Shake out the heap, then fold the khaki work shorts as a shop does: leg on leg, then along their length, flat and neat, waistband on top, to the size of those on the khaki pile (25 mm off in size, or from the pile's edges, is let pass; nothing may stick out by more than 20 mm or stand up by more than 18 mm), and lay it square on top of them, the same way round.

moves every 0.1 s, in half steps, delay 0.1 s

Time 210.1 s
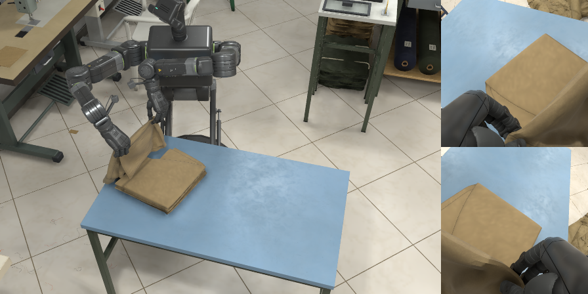C543 R399834600480593530585532457000t525548621i522564627m503554624r487551622l472553609e353795662 L426834643465593508430468564000t518456622i521440626m505443625r488449619l472448609e502773655

R536528480 L536528480e536518491
R536528480502500502500 L536528482
R534526482 L534528482
R532526484500502502500 L532528484502500500500
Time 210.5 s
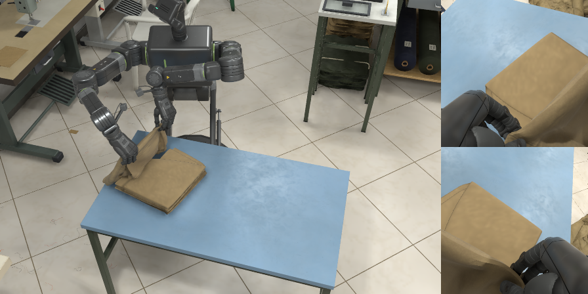C543 R406840595479593530584533457000t525548621i522564627m503554624r487551622l472553609e360797658 L433840639464593509430467564000t518456622i521440626m505443625r488449619l472448609e509776653

R530526483500502502500 L532526484
R529524485500500502500 L529524485
R527522487 L529522487500500502500
R525520486500500502500 L527522487
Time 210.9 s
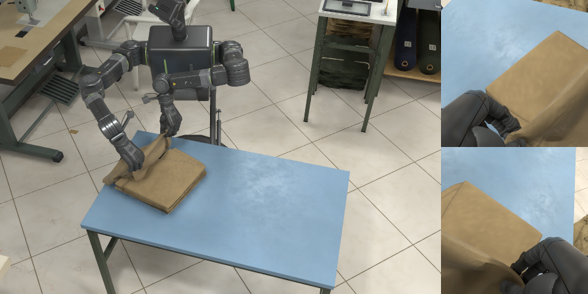C543 R412846592478593530584534457000t525548621i522564627m503554624r487551622l472553609e367800654 L439846635464593510430466563000t518456622i521440626m505443625r488449619l472448609e515780652

R525520488 L523520488
R522518490 L520518490
R518516491 L520516492
R516512493 L518514493
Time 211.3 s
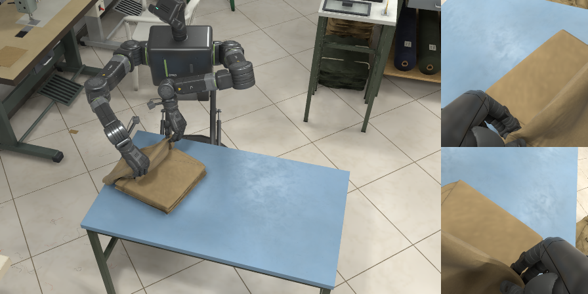C543 R416850589477593531583534457000t525548621i522564627m503554624r487551622l472553609e373802652 L443850632464593510431466563000t518456622i521440626m505443625r488449619l472448609e519783651

R511506496
L504500501
hold
hold
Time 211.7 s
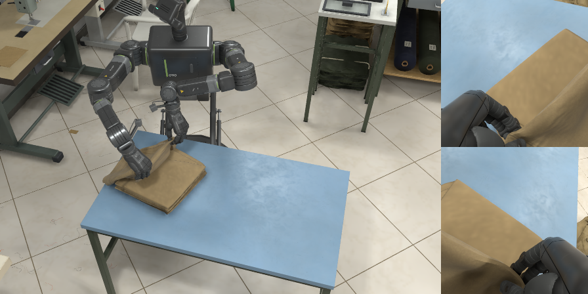C543 R417852588477593530583534457000t525548621i522564627m503554624r487551622l472553609e375803651 L445852631464593510431466563000t518456622i521440626m505443625r488449619l472448609e521784651

hold
hold
L500498500
hold
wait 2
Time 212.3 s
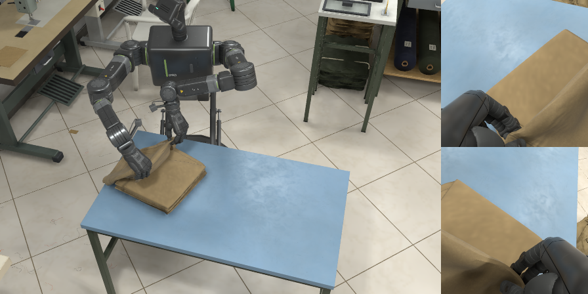C543 R417852588477593530583534457000t525548621i522564627m503554624r487551622l472553609e375803651 L444852631464593510430466563000t518456622i521440626m505443625r488449619l472448609e521784651

R499498504 L499498504
R497498506 L497498506 B501501500
R494498509 L495498507 B502503501
R490496510 L492498509 B504504502
R488496512502502500500 L490498510502500500500 B505505502
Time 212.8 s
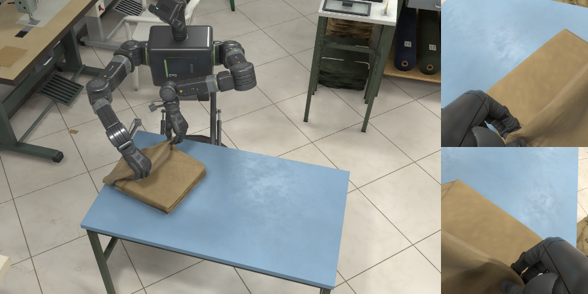C543 R417852588477593530584534457000t525548621i522564627m503554624r487551622l472553609e375803651 L444852631464593510430466563000t518456622i521440626m505443625r488449619l472448609e521784651

R483496515e478494508 L483498513502502500500 B506506503
R478498518500502500500 L481498517 B507507503
R474496521 L478498520 B508508504
R471498523500502500500 L476498522500502500500 B509509504
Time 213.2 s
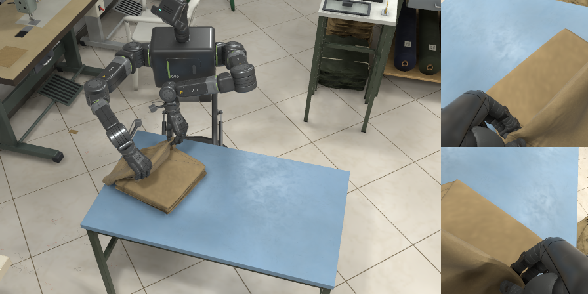C543 R417852588477593530583534457000t525548621i522564627m503554624r487551622l472553609e372803650 L444852631464593510430466563000t518456622i521440626m505443625r488449619l472448609e521784648

R471498523 L473498523 B509510504
R471496525502502500500 L473498523500502502500e471492501 B510511504
R468496529500504500500 L471498525500502502500e471492501 B510511505
R466496528 L470496527 B511511505
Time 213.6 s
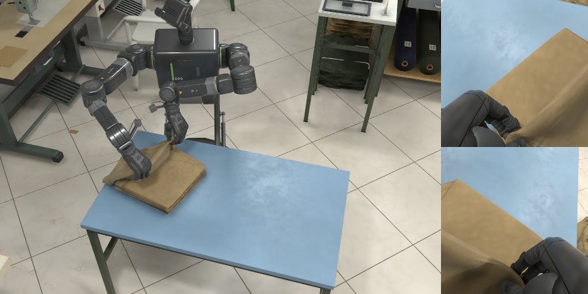C543 R417852588478592531583535457000t525548621i522564627m503554624r487551622l472553609e369803648 L444852631463592510430465563000t518456622i521440626m505443625r488449619l472448609e521784645

R464498528 L468498529500502500500 B511512505
R462496527502502500500 L467496526500504500500 B511512505
R464496530 L469498527 B511512506
R464496530500504500500e463494524 L469498527500502500500 B511512506
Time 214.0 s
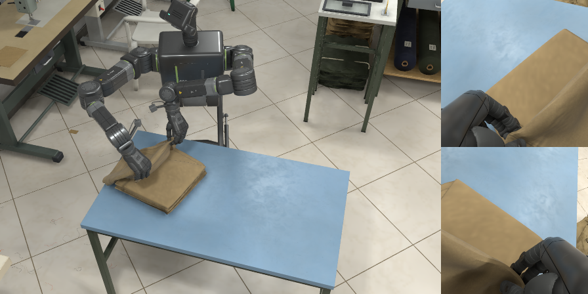C543 R417852588478593531583534457000t525548621i522564627m503554624r487551622l472553609e367803647 L444852631463592510431465563000t518456622i521440626m505443625r488449619l472448609e521783641

R466496528 L469498527500502500500 B511512505
R469496527 L471498525 B511511504
R469496527502502500500 L471498525500502500500 B511510505
R469498525 L474498521 B510510505
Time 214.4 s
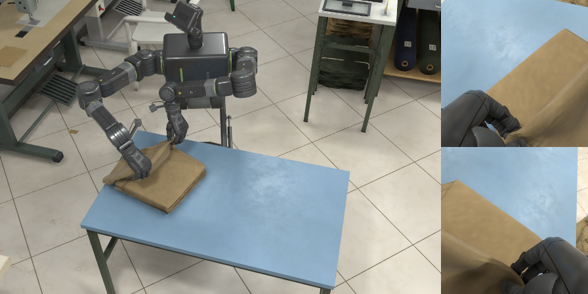C543 R417852588478593530584534457000t525548621i522564627m503554624r487551622l472553609e365803646 L444852631464593510431466563000t518456622i521440626m505443625r488449619l472448609e520783637

R471498523 L476498522500502500500 B508509504
R476496522500502502500 L478498520500502502500 B507508503
R480494519 L480496519 B507507503
R481496515500502500500 L483498515500502500500 B506506503
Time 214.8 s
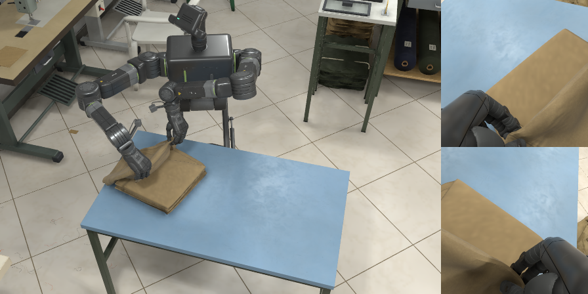C543 R417852588477592531583535457000t525548621i522564627m503554624r487551622l472553609e365803646 L444852631463592510431465563000t518456622i521440626m505443625r488449619l472448609e520783635

R486498512 L488498512 B505505502
R490498510 L492498509 B504504502
R494496509 L494496509 B503503501
hold
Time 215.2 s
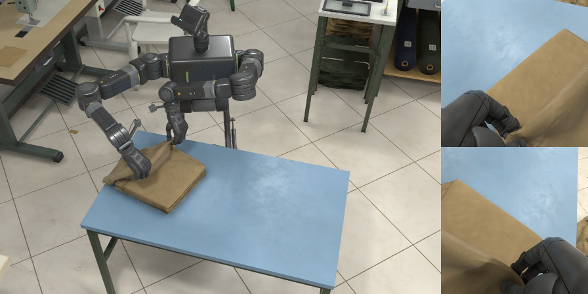C543 R417852587478592531584534457000t525548621i522564627m503554624r487551622l472553609e365804645 L444852630464593510431466563000t518456622i521440626m505443625r488449619l472448609e520783634

hold
R502498502 L502498502
R506502499 L506502499
R513506496 L513508496500498502500e510522492
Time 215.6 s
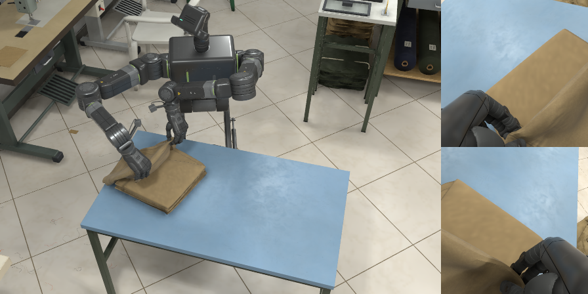C543 R417852588478593531583534457000t525548621i522564627m503554624r487551622l472553609e365804645 L444852631464593510431466563000t518456622i521440626m505443625r488449619l472448609e520783633

R518510493502500502500 L518512493e519532487
R520512492 L520512492e521534488
R520514490502500502500 L520512492502500502500e527530489
R520514490 L522514492e529534489
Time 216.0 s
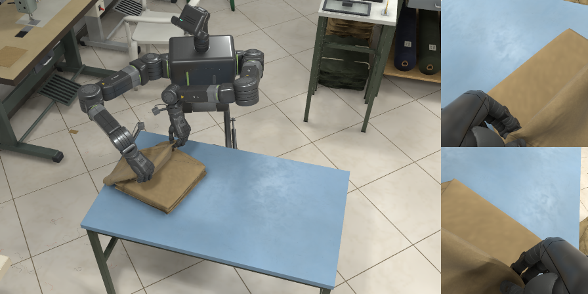C543 R420855586477592531583536458000t525548621i522564627m503554624r487551622l472553609e367804643 L447855629463592510430465563000t518456622i521440626m505443625r488449619l472448609e523788631

R525518488502500502500 L525518488502500502500e529540489
R527516487501502504500 L527518487502500502500e532546490
R529518487 L529520487503500505500e532542492
R529516485501500504500 L529518487e534538494
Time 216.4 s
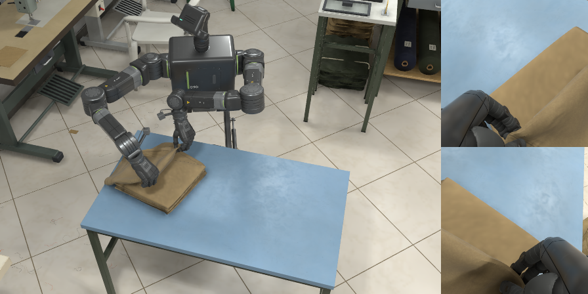C543 R425859583475591533582538457000t525548621i522564627m503554624r487551622l472553609e372805640 L452858626461591512431463562000t518456622i521440626m505443625r488449619l472448609e529795629

R529518485 L531518486502500502500e535534496
R530516483501500504500 L531518486504500503500e535524498
R529518485 L531520486
R532518484501500504500 L532518484504500503500
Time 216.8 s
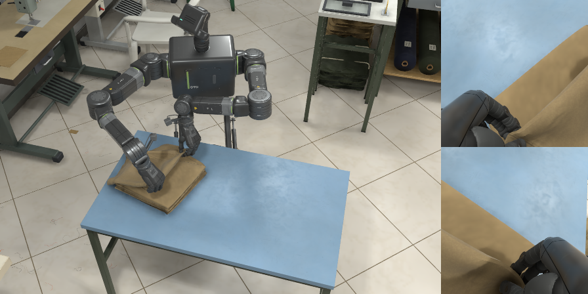C543 R430863580473590534581540458000t525548621i522564627m503554624r487551622l472553609e378807635 L457863623459590514432460561000t518456622i521440626m505443625r488449619l472448609e536802628

R532516484501500504500 L532516484501500504500
R532514484501500504500 L529516485501500504500
R529514485501502504500 L529516485504498503500
R529512485 L529514485504496503500
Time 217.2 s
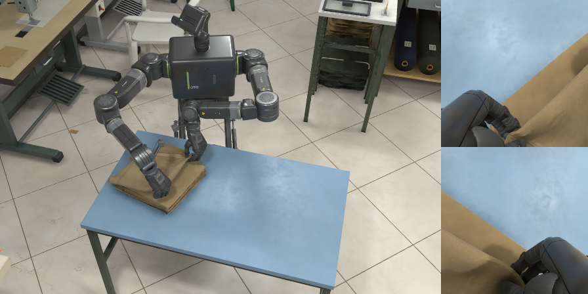C543 R436866576470589535580543459000t525548621i522564627m503554624r487551622l472553609e385808631 L463866619457589515433457561000t518456622i521440626m505443625r488449619l472448609e544805629

R527512487502502502500 L529512487502494502500
R527510487502502502500 L527510487502494502500
R525508488501502504500 L525510488502494502500
R523508488 L522508490502494502500
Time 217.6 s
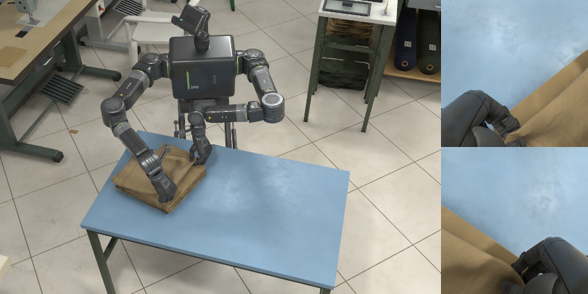C543 R441869573469588536579545458000t525548621i522564627m503554624r487551622l472553609e392810628 L468869616455588515431455557000t518456622i521440626m505443625r488449619l472448609e549807630

R520506492502502502500 L520506492502496502500
R516506493 L516506493502496502500
R511502496 L511502496
Ri497468486 L506500499
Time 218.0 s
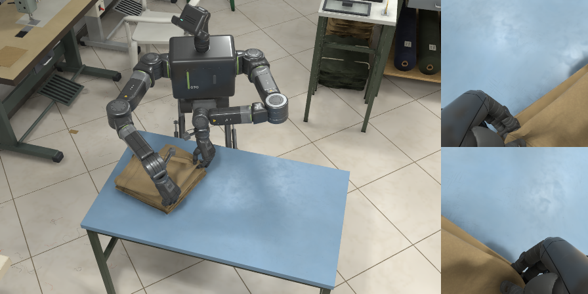C543 R444871571468587537578547458000t525547621i522564627m503555624r487551622l472553609e397811626 L471871614453587515431453555000t518456622i521440626m505443625r488449619l472448609e553809630

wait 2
R502500498 L504500499
L507500495
R505500497 L509500494
R505502497 L509500494
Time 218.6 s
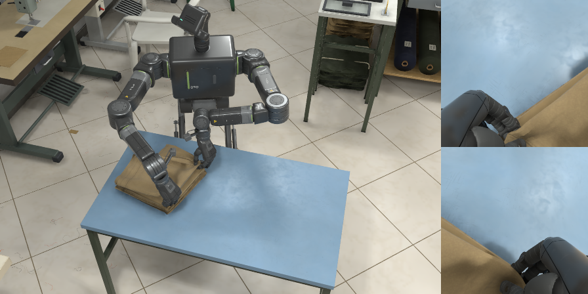C543 R444871571468587537578547458000t524547621i522564627m503555624r487551622l472553609e399811625 L472871614453587515431453555000t518456622i521440626m505443625r488449619l472448609e554809631

R505502497 L509502494
R505502497t497533479m502490495 L507502495t504465478i498529487r500501500
R505500497t496524487i498474490m502493497r500501500l500501500 L507500497t502473485i499523490m500510495r500499501l500498500
R504500499t492505498i499485495m501499499r500505500l500505500 L507498497t499492497i499511496m499504498r500495502l500495500
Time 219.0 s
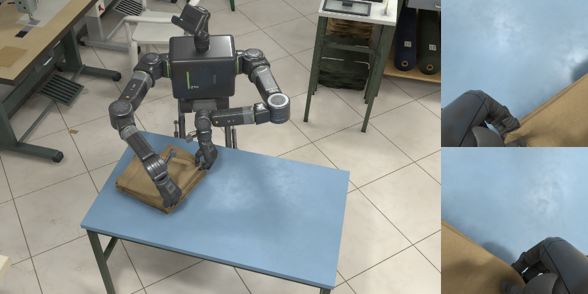C543 R445871570468587538578547458000t524547621i522564627m503555624r487551622l472553609e400811625 L473872612453587515431453555000t518456622i521440626m505443626r488449619l472448609e555809631

R504498499t490489503i499494498m500504501r500508500l500506500 L504496499t497508502i499502499m499499500r499492502l500493500
Rt489488503m500503500r500506500l500506500 L504496499t496509502
R504496501t489485502i499498498m500505500r500507500l500507500 L504494501t496512502i500498499m500495500r500493500l500494500
R502494500t492491500i499497498m500502499r500503500l500504500 Lt497507500i500499499m500498499r500498500
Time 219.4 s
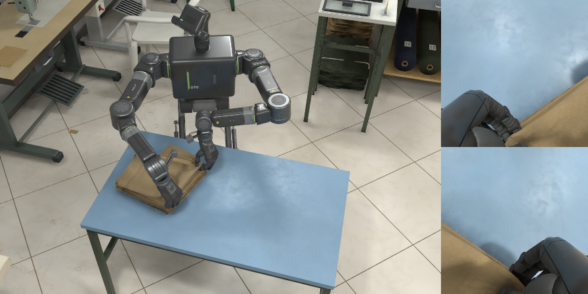C543 R446871569468587538578547458007t519538624i522561626m504559626r487558622l473559609e401811625 L474871612453587515430453554005t517462624i521442626m504442626r487442622l472442609e556809631

R502494500t494489500i499503499m500505500r500506500l500506500 L502494502t498510500i500494500m500495500r500495500l500493500
R502494500t497494500i499502499m500502500r500502500l500503500 L502496500t500502500i500498500m500499500r500499500l500497500
R504496501t499492499i500507499m500505500r500506500l500506500 L502496498t501504500i500494500m500494500r500494500l500494500
R504496501i500505500m500503500r500503500l500504500 L502496500t501500500i500497500m500497500r500497500l500497500
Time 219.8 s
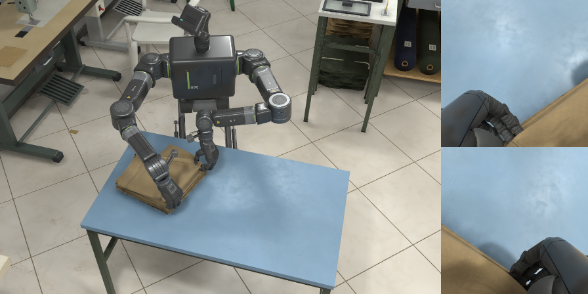C543 R446871569468587537578547458021t511526624i520562625m504563625r487563622l473565609e401811625 L475871612453587515430453555019t514472625i521437625m504438625r487437622l472435609e556809631

R504496501t503497500i501506501m500505500r500506500l500505500 L504496501t501504500i500494500m500494500r500494500l500494500
R504494501i501505501m500505500r500505500l500505500 L504496501t500501500i500498500m500498500r500498500l500498500
Rt503500501i500505501m500505500r500505500l500505500 L504496501t500505500i500495500m500495500r500495500l500494500
R504494501 L504494501t500504500m500496500r500496500
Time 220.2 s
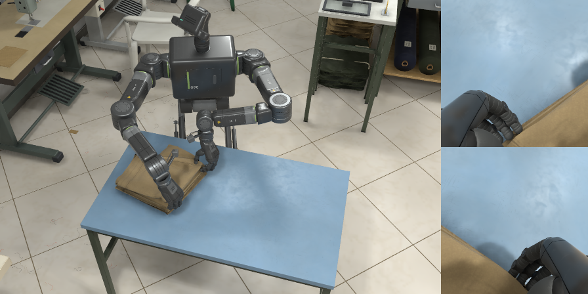C543 R447870569468587537578547458032t513522624i521568625m504568625r487569622l473571609e402811624 L475871611453587515430453555026t515474625i521432625m504432625r487432622l472430610e557809631

R506494499t501501500 L504492499
R511490496 L506490499
R511488494 L511490498
R511486494 L513488498
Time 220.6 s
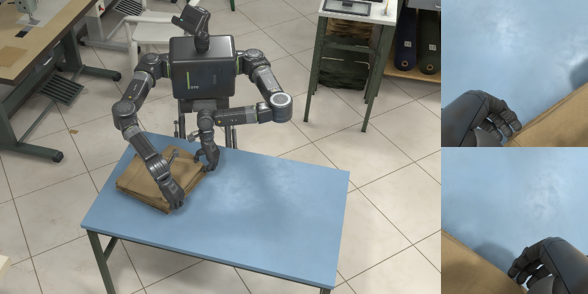C543 R448869568468587537578547458034t515522624i521572625m504571625r487572622l473574609e403811624 L476869611453587515430453555033t515477624i521429625m504429625r487428622l472426610e557808632

R511486494 L511486498e509488504
R511484496 L511484498
R509482496 L511484498
R509480498 L510484500
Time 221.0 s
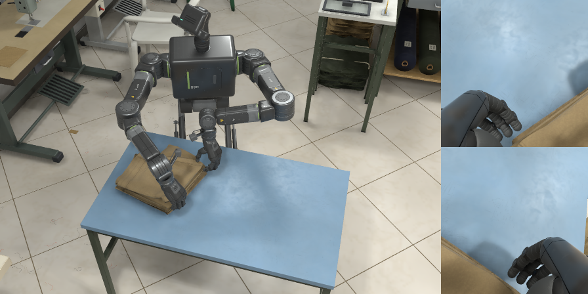C543 R450867566468587537578547458034t515522624i521572625m504571625r487572622l473574609e407809623 L478867610453587515430453555034t515477624i521429625m504429625r487428622l472426610e559806632

R504476499 L510480500498506500500
R502474502498500500500 L510478500496512497500
R497470506494502499500 L508476500497518495500
R495468507493502497500e473480505 L508474501495522493500
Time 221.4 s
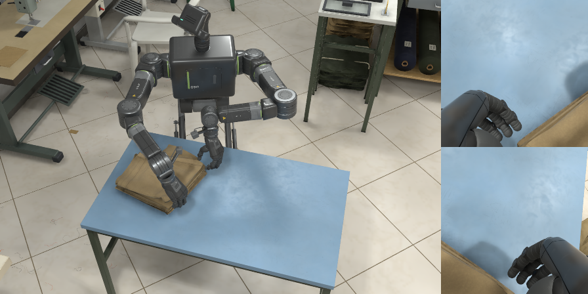C543 R451863565468587537578546458034t515522624i521572625m504571625r487572622l473574609e409808623 L480864609454587515432454558034t515477624i521429625m504429625r487428622l472426610e561804633

R490464510493504495500 L507472503493526493500
R490460512495504495500 L509470506494528491500
R487456516494504497500 L511468506496528491500
R485454517493502497500 L511466508495528493500
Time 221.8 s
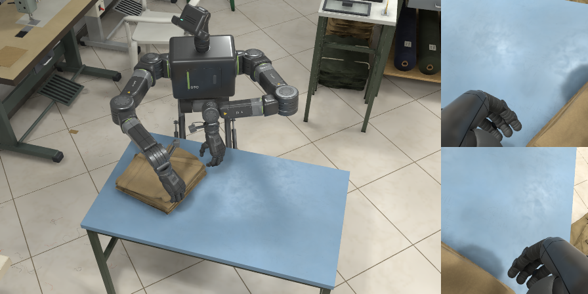C543 R449856567471590533578542454034t515522624i521572625m504571625r487572622l473574609e401804625 L482859610462590520441460570034t515477624i521429625m504429625r487428622l472426610e563801634

R480452521493502495500 L510466510493530493500
R477450522493504495500 L508464512493530493500e509470508
R475450524495504495500 L508462512494530491500
R473450525493504497500e457476520 L508462512494530491500
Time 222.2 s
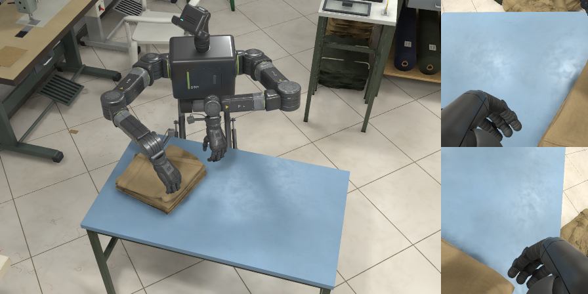C543 R446847570475592529578537451034t515522624i521572625m504571625r487572622l473574609e392800628 L484852611471593523455466582034t515477624i521429625m504429625r487428622l472426610e565796635

R473450525493502497500e459476523 L506462511494532491500
R472454527493502497500e459480525 L506464513493532493500
R472458529495504495500 L504464513493532495500
R472458529494504497500 L502464513493534495500
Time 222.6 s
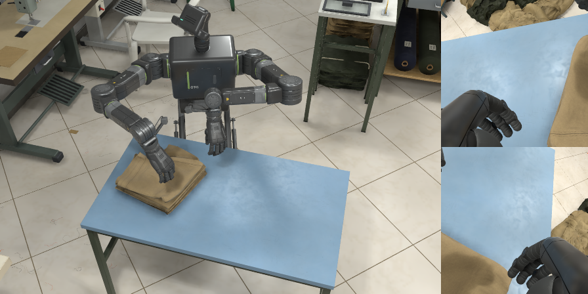C543 R440838575478594525578533447034t515522624i521572625m504571625r487572622l473574609e383795633 L486845614482596523472472592034t515477624i521429625m504429625r487428622l472426610e566790637

R469458533496504497500 L502464511493536497500
R467460536496502499500 L502464511492536499500
R464462540496504499500 L504466511494536499500
R461462544496504499500 L502466513494534499500
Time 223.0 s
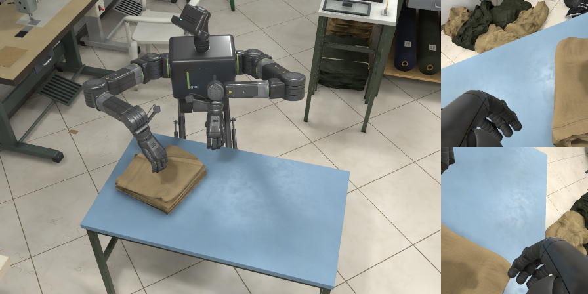C543 R434830581480595522578529444034t515522624i521572625m504571625r487572622l473574609e374793639 L486839615490597522494478597034t515477624i521429625m504429625r487428622l472426610e569788639

R457464547496504499500 L502466511494534499500
R456466549496502499500 L502466511494534501500
R456466551496502499500 L502468511494534499500
R454466552498502500500e456492551 L502470511492532499500
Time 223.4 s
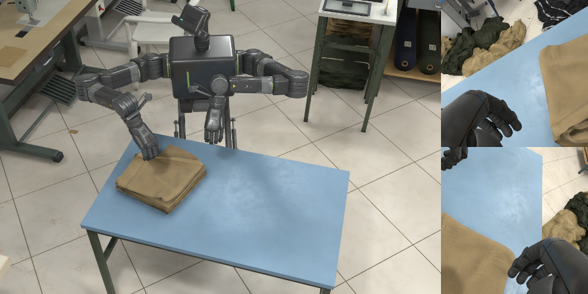C543 R426824590481596519576527441034t515522624i521572625m504571625r487572622l473574609e365792648 L487832617496598519518482597034t515477624i521429625m504429625r487428622l472426610e572786641

R453468554498504500500 L502470511494532499500
R453470554498504500500 L502470511494530501500
R453472554496502499500 L502472511494530501500
R453474554496502499500 L502472511494528499500
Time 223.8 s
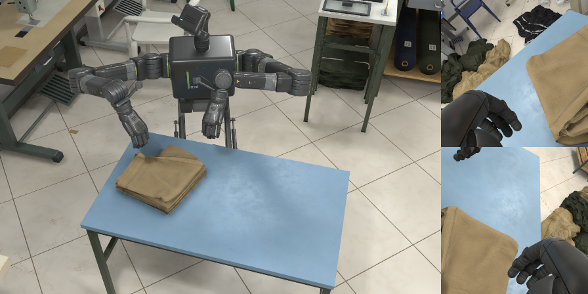C543 R416818600482597518575525439034t515522624i521572625m504571625r487572622l473574609e357792658 L487826619501599515539486591034t515477624i521429625m504429625r487428622l472426610e575786643

R455474553 L502474511496526499500e511494508
R456476551498502500500 L502474509496526499500
R458478549498502500500 L502476509496524499500
R460478549498502500500 L502478509496522499500
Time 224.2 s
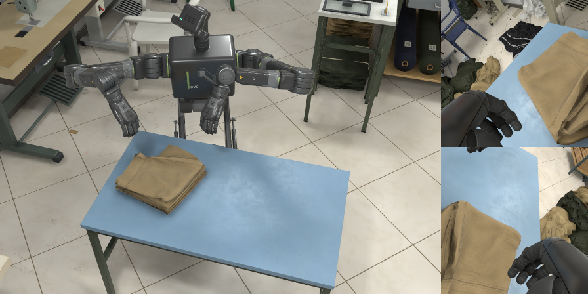C543 R406813610483597516575523437034t515522624i521572625m504571625r487572622l473574609e350794668 L487821620504599511555489583034t515477624i521429625m504429625r487428622l472426610e577785644

R463480546498502500500 L500480508496520499500
R464482542498502500500 L500482508496520499500
R466484538498502500500 L501482506496518499500
R471486535 L503484507496516499500
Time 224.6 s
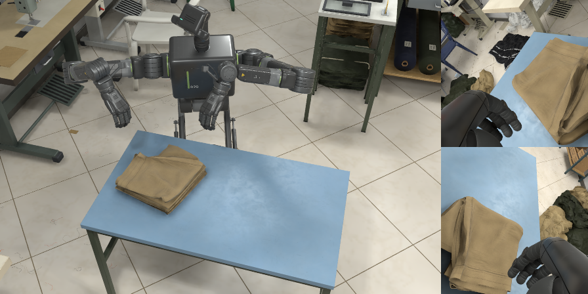C543 R398810619484598514574521436034t515522624i521572625m504571625r487572622l473574609e346797678 L487818621506600508567490574034t515477624i521429625m504429625r487428622l472426610e577785645

R483490523 L503490505
L502494502500504502500
L502498500
hold
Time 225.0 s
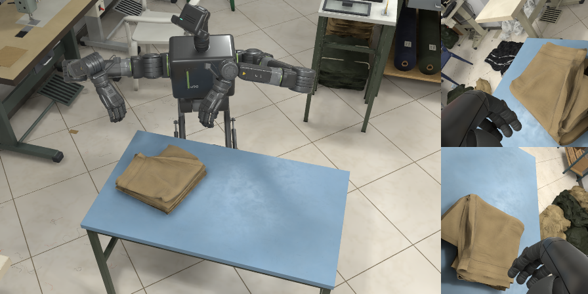C543 R394808624484598513573521435034t515522624i521572625m504571625r487572622l473574609e344798682 L487816622506600506572491569034t515477624i521429625m504429625r487428622l472426610e578785645

R502498502
hold
hold
L504498503
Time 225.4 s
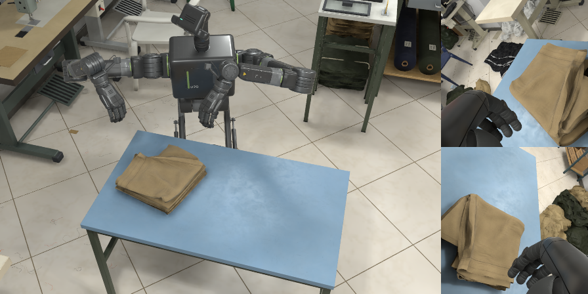C543 R394808624484598514574521435034t515522624i521572625m504571625r487572622l473574609e344798682 L487816622506600506572492569034t515477624i521429625m504429625r487428622l472426610e578786645

hold
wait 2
B499500499
B491496490
B477491475
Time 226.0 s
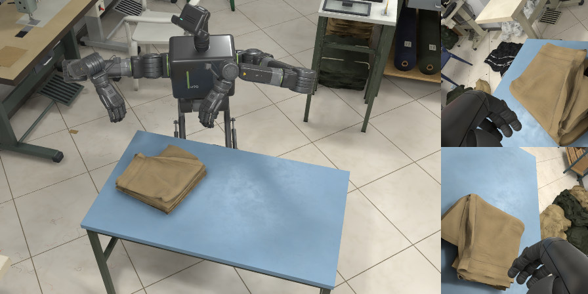C543 R394808624484598514573521435034t515522624i521572625m504571625r487572622l473574609e344798682 L487816622506600506573492568034t515477624i521429625m504429625r487428622l472426610e578786645

B464486460
L493492515498500498500 B457483452
L496494511 B459484455
B469488466
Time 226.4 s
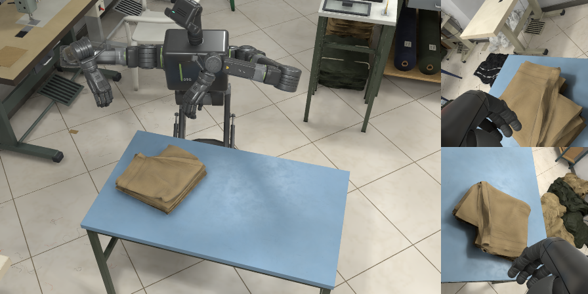C543 R376808651486598515565520427034t515522624i521572625m504571625r487572622l473574609e335798710 L468815638507600505580491559034t515477624i521429625m504429625r487428622l472426610e564785648

B485494483
R513500484502500502500
hold
hold
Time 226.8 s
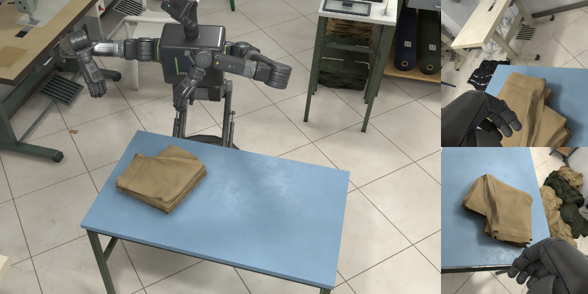C543 R371808661486598516562521424034t515522624i521572625m504571625r487572622l473574609e331798726 L462816643507600505583491556034t515477624i521429625m504429625r487428622l472426610e555786651

R494496509
hold
hold
hold
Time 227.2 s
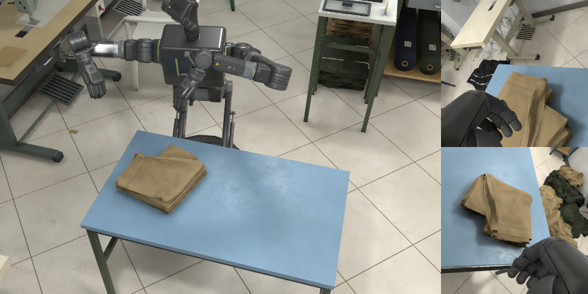C543 R370808661486598516561521424034t515522624i521572625m504571625r487572622l473574609e331798726 L462815644508600505583491556034t515477624i521429625m504429625r487428622l472426610e555785651

hold
hold
hold
L490506500498496502500t500501500i500499500
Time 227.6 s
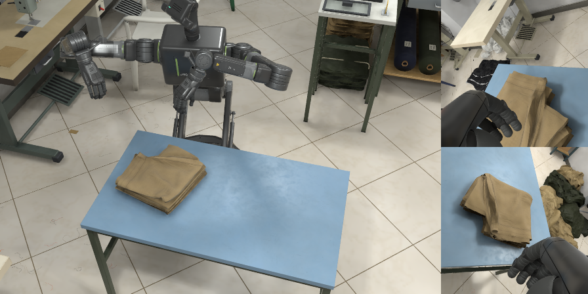C543 R370808660486598516561521424034t515522624i521572625m504571625r487572622l473574609e331798726 L462816643507600505583491556034t515477624i521429625m504429625r487428622l472426610e555785651

L479514494495492503500m500499500r500499500
L469522490495490503500
L464524487495488505500t500501500i500499500m500499500r500499500l500499500
L458528486495486507500
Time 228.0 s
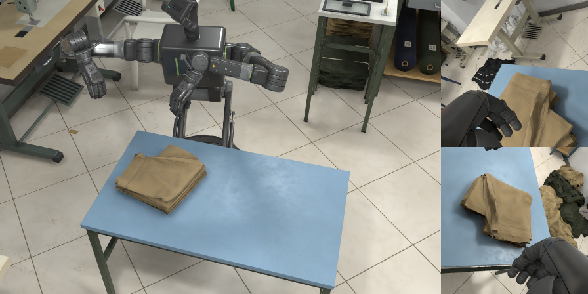C543 R370808660486598516561521424034t515522624i521572625m504571625r487572622l473574609e331798726 L457819641506600503580494560035t515478624i521428625m504428625r487427622l472426610e552786649

L454530485493484507500t500502500i500499500m500499500r500499500l500498500
L450532484493482507500
L446536484491480506500i500499500m500499500r500498500
L444538483491480506500m500499500r500499500
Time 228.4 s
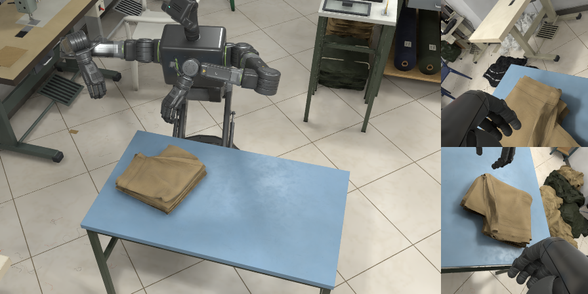C543 R370808660486598516561521424034t515522624i521572625m504571625r487572622l473574609e331798726 L447826638501600499572500569038t514480624i521427625m504427625r487426622l472424610e544787646

L442538483490480508500t501501500i500498500m500498500r500499500l500499500e439506487
L443538481490480508500m500499500r500499500
L443538481490480508500t500502500m500499500l500498500
L444538483491480506500m500499500r500499500
